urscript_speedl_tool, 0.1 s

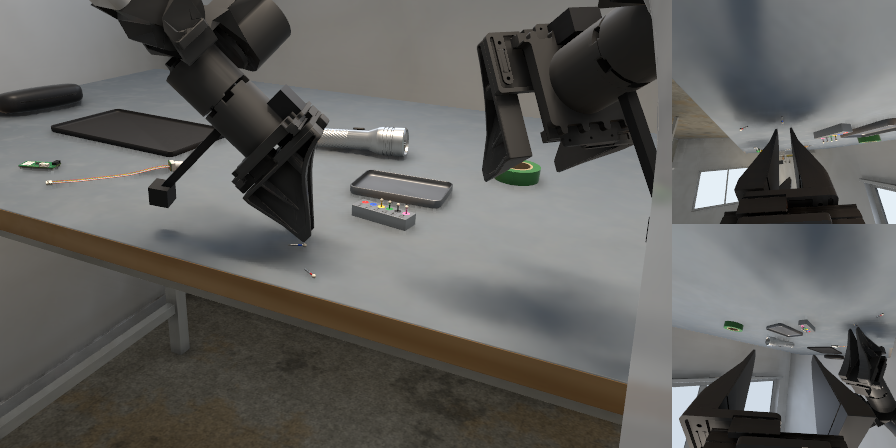R 178 174 531, -26 57 78, -94 2 -34, 75. L -29 263 584, 72 69 -9, 12 0 99, 16. Camera 1085, 1 40 91, 100 -3 0

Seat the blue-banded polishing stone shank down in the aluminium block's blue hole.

speedl(in_tool([0.000, 0.000, 0.000, 0.00, 0.00, 0.00]), a=5) # right
rq_move(0) # right
speedl(in_tool([0.019, -0.013, 0.017, 0.09, 0.00, -0.02]), a=5) # left
rq_move(201) # left
